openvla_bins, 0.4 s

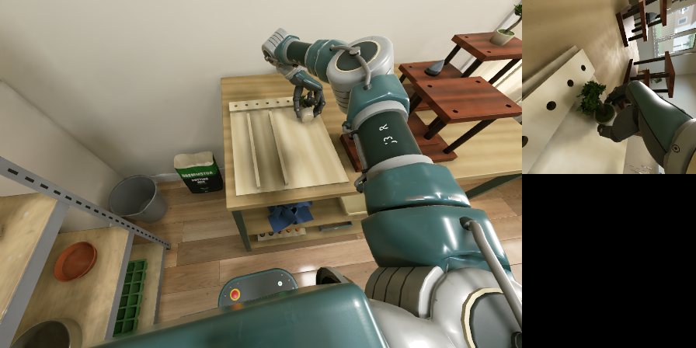R 162 -213 654, 6 89 46, 99 -11 7, 39, tips 15 18 124, 23 73 125, 6 71 125, -10 43 56, -22 42 51. Base. Camera 1302, 0 -52 -85

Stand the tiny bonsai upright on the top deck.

131 134 101 141 127 128 65 128 128 128 128 128 128 128 128 128 128 128 128 128 128 128 128 128 128
